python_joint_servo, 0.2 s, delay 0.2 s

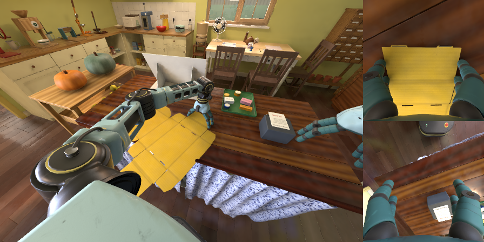R joints 90 28 -65 75 -97 113 135, 545 -164 1107, 0 0 -100, 0 100 0, 112, tips 19 -66 131, 19 66 131, -19 66 131, -19 -66 131. L joints 74 38 -75 62 -102 87 -70, 590 285 907, 1 -2 -100, -6 -100 2, 112, tips 19 72 127, 19 -77 125, -19 -78 124, -19 73 127. Torso joints 712. Base. Head 39 45. Camera 117 51 1415, 55 44 -71, 62 -78 0
right.servo_j([1.566, 0.491, -1.143, 1.303, -1.696, 1.978, 2.356])
right.gripper.move(0.112)
right.move_thumb(0.019, -0.066, 0.131)
right.move_index(0.019, 0.066, 0.131)
right.move_middle(-0.019, 0.066, 0.131)
right.move_ring(-0.019, -0.066, 0.131)
left.servo_j([1.293, 0.664, -1.314, 1.089, -1.783, 1.525, -1.227])
left.gripper.move(0.112)
left.move_thumb(0.019, 0.072, 0.127)
left.move_index(0.019, -0.077, 0.125)
left.move_middle(-0.019, -0.078, 0.124)
left.move_ring(-0.019, 0.073, 0.127)
torso.move(0.712)
base.move(0.000, 0.000, 0.000)
head.move(0.674, 0.789)

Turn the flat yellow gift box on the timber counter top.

right.servo_j([1.567, 0.488, -1.144, 1.296, -1.697, 1.978, 2.353])
left.servo_j([1.288, 0.630, -1.326, 1.118, -1.780, 1.529, -1.291])
left.move_thumb(0.019, 0.070, 0.128)
left.move_index(0.019, -0.070, 0.128)
left.move_middle(-0.019, -0.071, 0.127)
left.move_ring(-0.019, 0.069, 0.128)
